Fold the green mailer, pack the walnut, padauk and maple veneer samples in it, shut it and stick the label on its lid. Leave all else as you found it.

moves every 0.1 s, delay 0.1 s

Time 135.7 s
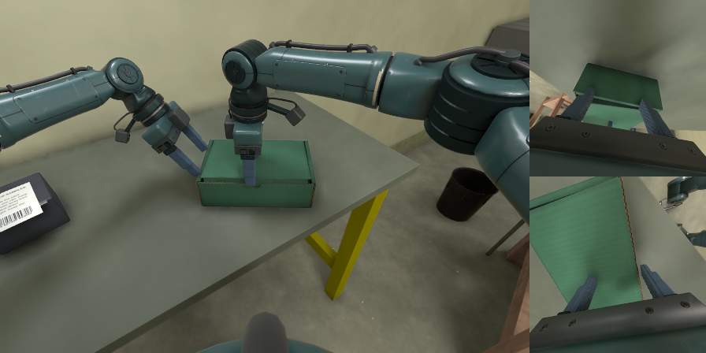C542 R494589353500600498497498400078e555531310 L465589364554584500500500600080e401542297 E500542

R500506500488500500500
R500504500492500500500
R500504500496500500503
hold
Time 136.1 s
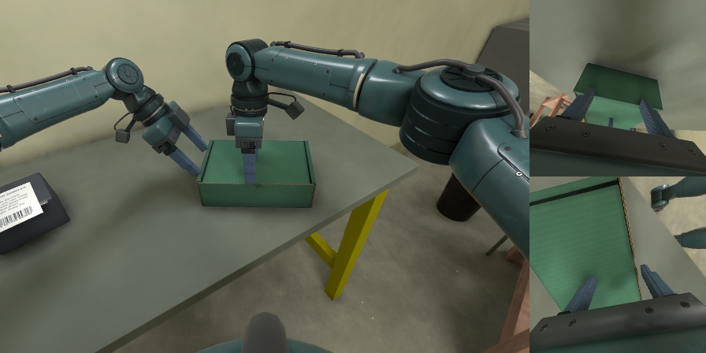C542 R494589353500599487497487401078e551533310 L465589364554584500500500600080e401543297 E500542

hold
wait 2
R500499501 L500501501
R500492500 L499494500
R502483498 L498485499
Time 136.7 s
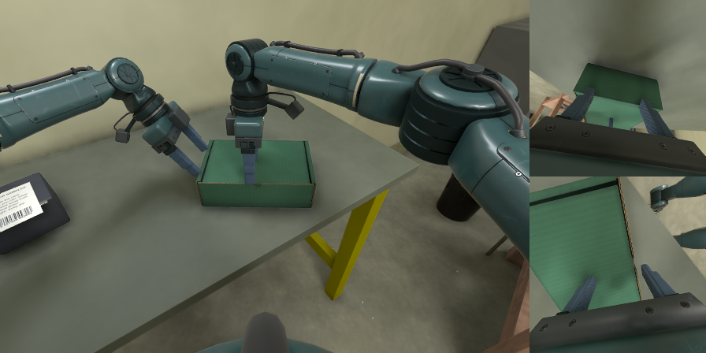C542 R494588352500599487497487401081e551532310 L465589364553585500500500600080e401542297 E500542

R504475495 L495476496
R506471492e511482498 L493471493e492485494
R510470491500500501500e517480498 L491471492e491484493
R523475493502500503500 L493478494
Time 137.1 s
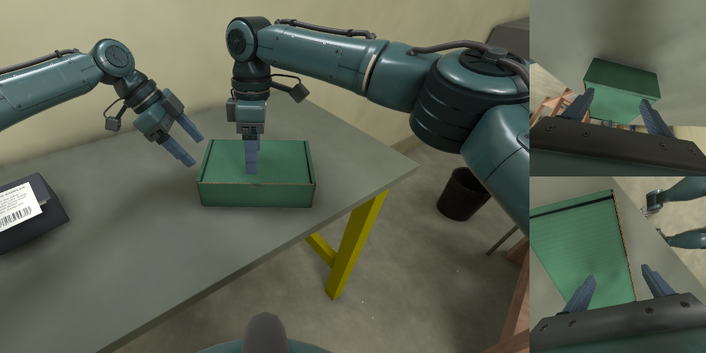C542 R496578350500599486497486401081e555525309 L463578361553585500500500600080e398536295 E500542

R536481495504500505500 L496487496
R547487498506500508500 L499495498
R549490499507501508500
R531495499504501505500 L500500500
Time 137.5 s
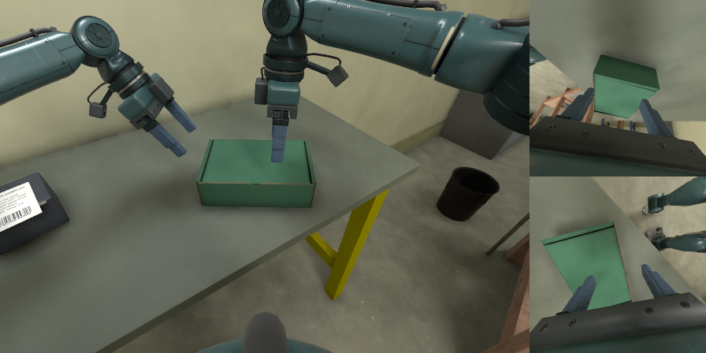C542 R512570348491599494498494400081e580523306 L461573360553585500499500600080e397535294 E500542

R511499499501500502500
hold
hold
hold
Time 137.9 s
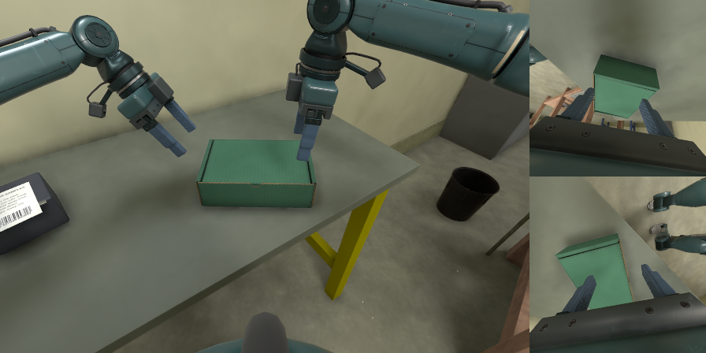C542 R517569348488599496498496400081e584524305 L461573360553585500500500600080e397535294 E500542

hold
hold
R499501501 L499501500
Re498496500
hold
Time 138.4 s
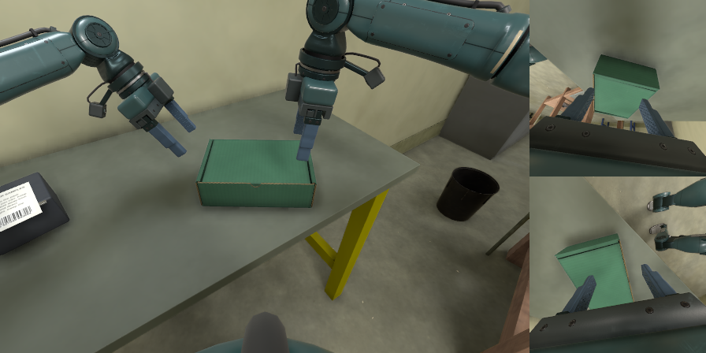C542 R517570348488599496498496400081e583523305 L461574360553585500500500600080e397535294 E500542

hold
hold
B500500503
B500500514
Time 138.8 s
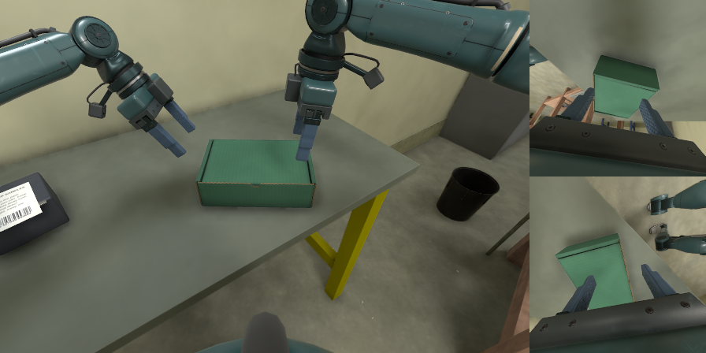C542 R517570348488599496498496400081e583523305 L461574360553585500500500600080e397535294 E500542

B500500528
B500500543
B499501555
B499501565
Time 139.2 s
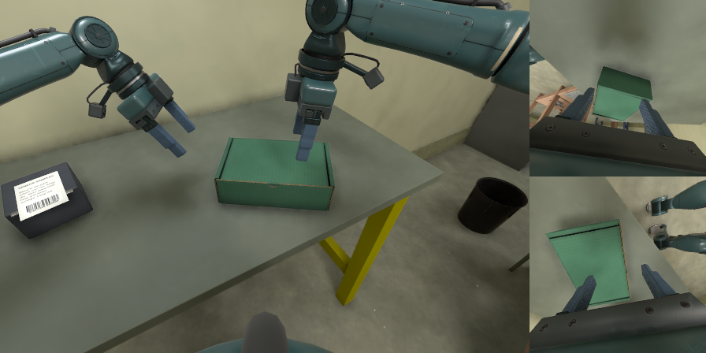C542 R517570348488599496498496400081e583523304 L461574360553585500500500600080e397535294 E500542

B498500570
B498500574
B499500573
B499501568
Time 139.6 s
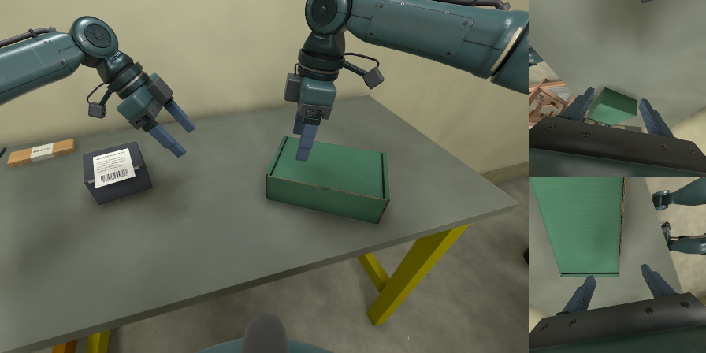C542 R517569348488599496498496400081e583523305 L461573360553585500499500600080e397535294 E500542

B499501561
B499501552
B500500540
B500500525
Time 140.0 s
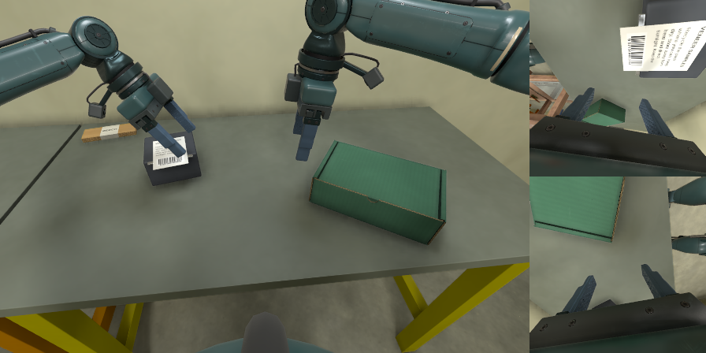C542 R517569348488599496498496400081e584523305 L461574360553585500500500600080e397535294 E500542

R501500500 B500500510
hold
hold
hold
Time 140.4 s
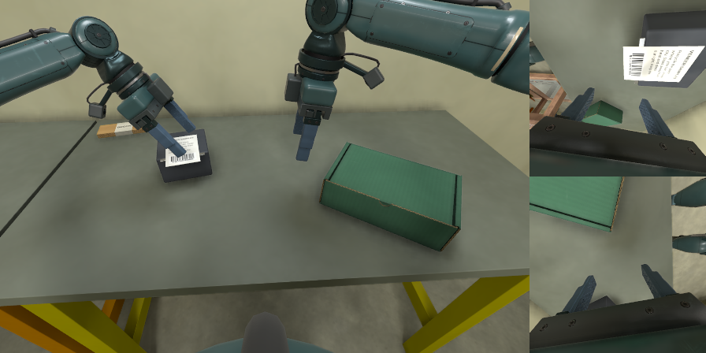C542 R517569348488599496498496400081e583523305 L461574360553585500500500600080e397535294 E500542

hold
L500499493504498502475
L500498486509496505460
L499498483517491511500
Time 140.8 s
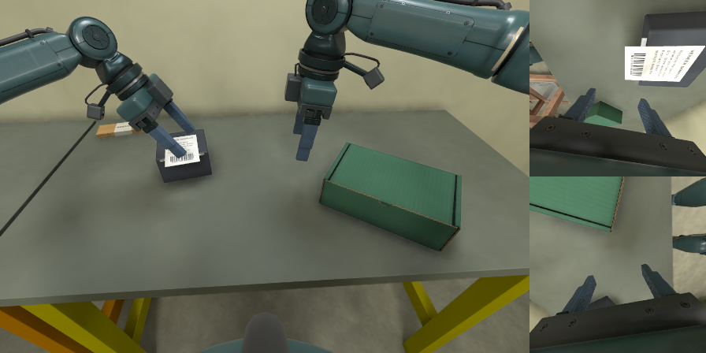C542 R517569348488599496498496400081e583523304 L461573357550586507497494600066e393534290 E500542

L499499484525487516500
L500499484530485518500
L500499483531484518500
L499500483531484519500
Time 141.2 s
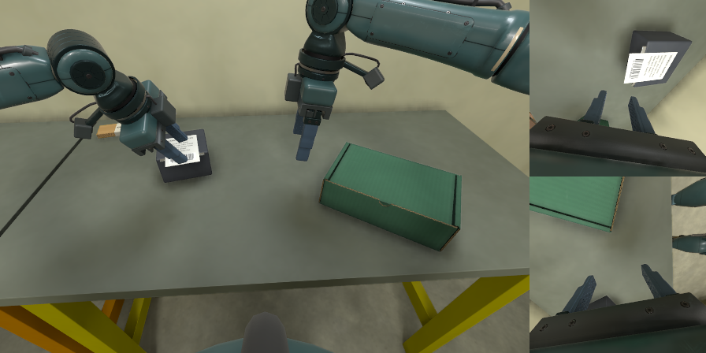C542 R517569348488599496498496400081e583523305 L461573350521584550483453587040e386529282 E500542

L499502485532484519500
L498505493532484518500
L496508500531485517500
L496510506525488514500e535511530
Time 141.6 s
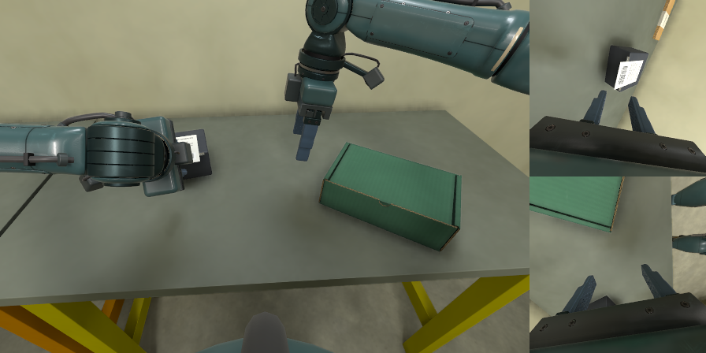C542 R517569348488599496498496400081e583523305 L459576346486554583485416552040e394531291 E500542

L497509510518491510500e526509522
L498506508510495505500
hold
hold
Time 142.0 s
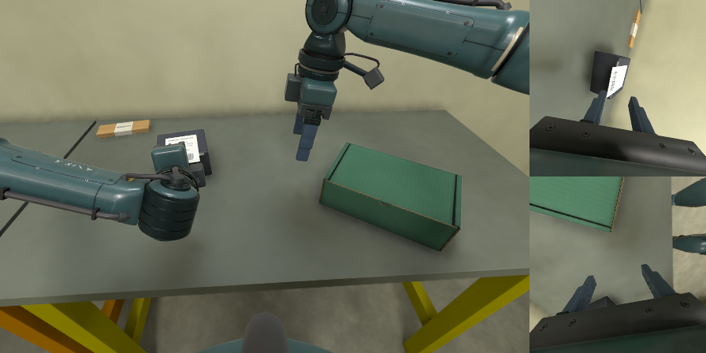C542 R517569348488599496498496400081e583523304 L459579349475537589489407536040e402534297 E500542

hold
hold
hold
L498508506505500502495
L495517512511500503492
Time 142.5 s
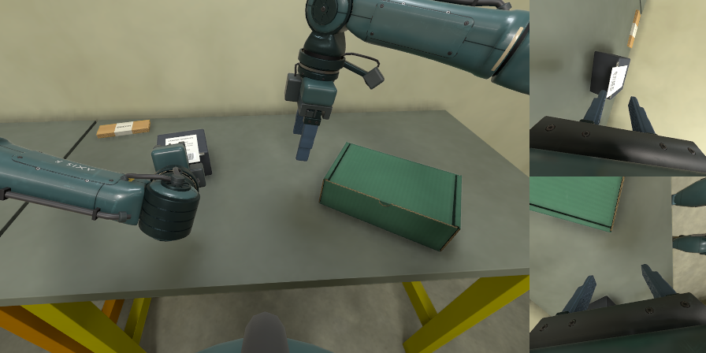C542 R517569348488599496498496400081e583523305 L458580350474535590490406533040e402535298 E500542

L494520516513500504500
L494517517513500504500
L494512520509500503500
L494507521504501501482
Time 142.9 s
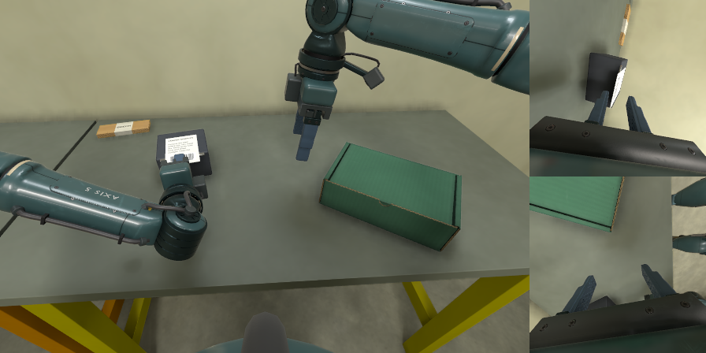C542 R517569348488599496498496400081e583523305 L456587357472517595495401516032e405542300 E500542

L495504517
L496502511500500500500
L499500505
L500500502
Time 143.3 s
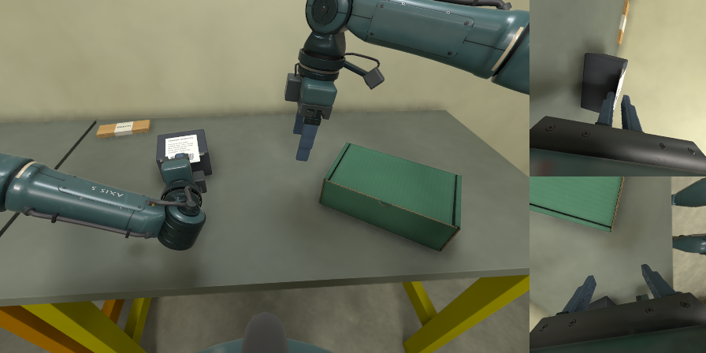C542 R517569348488599496498496400081e583523305 L454588363473516595496401515014e405542299 E500542

hold
L500500500500500500486
hold
hold
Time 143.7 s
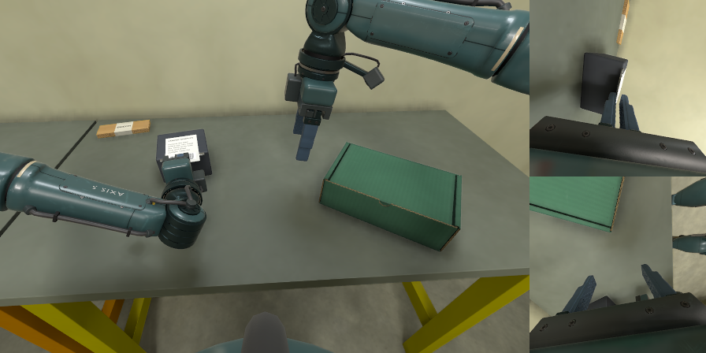C542 R517569348488599496498496400081e583523305 L454588363473516595496401515001e405542299 E500542

hold
hold
hold
hold
hold
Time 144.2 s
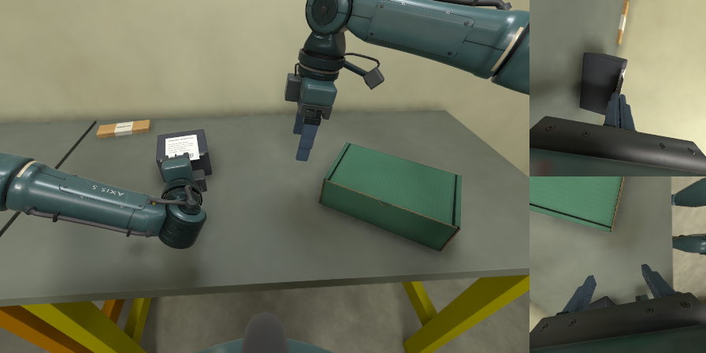C542 R517569348488599496498496400081e583523305 L454588363473516595496401515000e405542299 E500542

hold
hold
L500491500e499491500
L500481499e497485498
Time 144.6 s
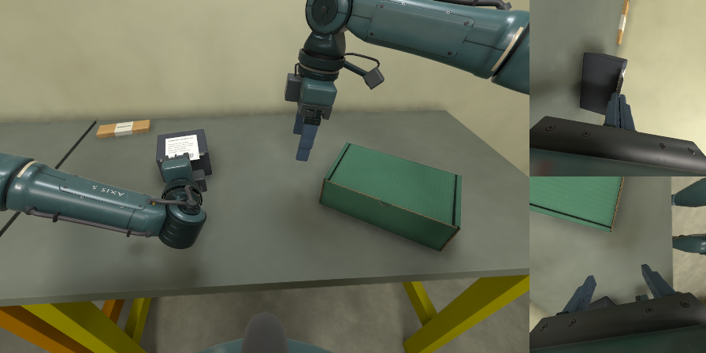C542 R517569348488599496498496400081e584523304 L454587363473516595495401515000e405541299 E500542

L501474498e495483497
L501471495
L502468493
L502468491
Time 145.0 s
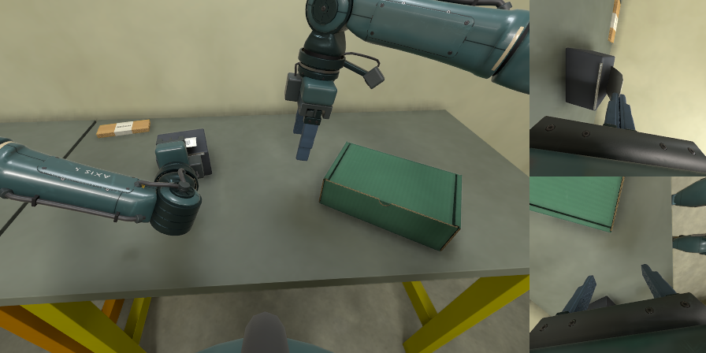C542 R517569348488599496498496400081e583522305 L455574361473516595496401516000e402534298 E500542

L502479494
L501492498
hold
hold
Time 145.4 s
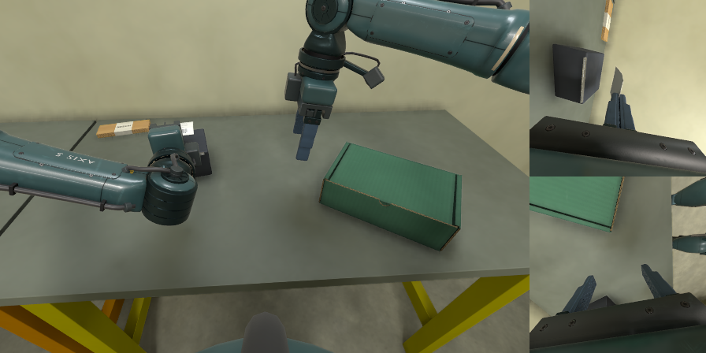C542 R517569348488599496498496400081e583522305 L455569359473516595496401516000e402531297 E500542

B500500499
B502501492
B505502479
B509504464
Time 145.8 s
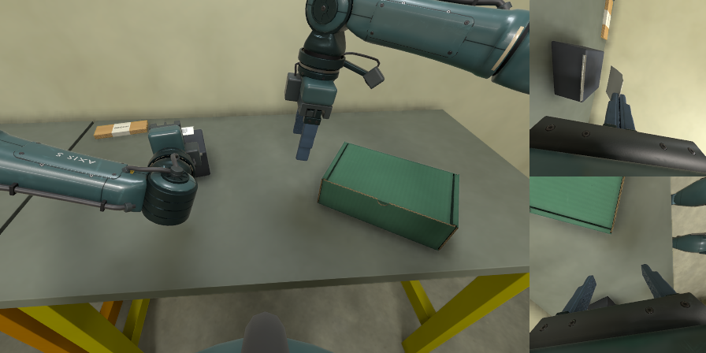C542 R517569348488599496498496400081e584523305 L455569359473516595496401515000e402531297 E500542

B513505450
B515506440
B517507433
B518507427
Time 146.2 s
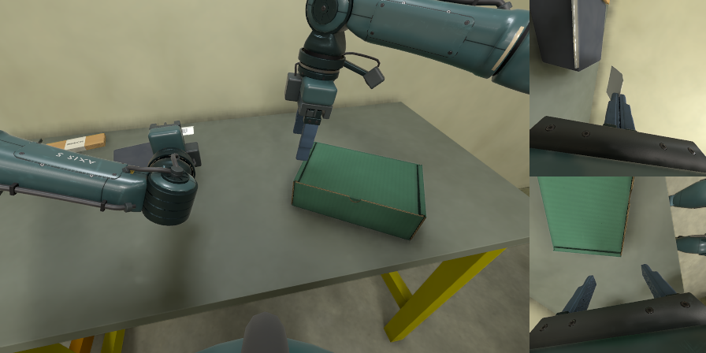C542 R517569348488599496498496400081e584523305 L455569359473516595496401515000e402531297 E500542

B519507426
B518507429
B517507434
B514506443
